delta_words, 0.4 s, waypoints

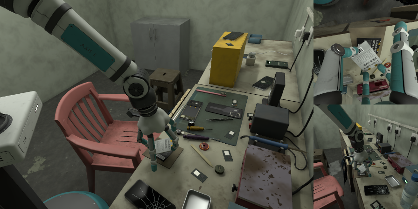R -12 490 461, 24 97 1, 97 -24 1, 69, tips 0 -43 147, 99 -32 140, 24 35 147, -25 35 147, -94 -30 144. Camera 560, -4 57 82, 100 6 0

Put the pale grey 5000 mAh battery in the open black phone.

R right 62 up 10 away 110 tipnear 4 ccw 26 tipright 6 close 14t500513496i500500500m495491497r506491497l496498498
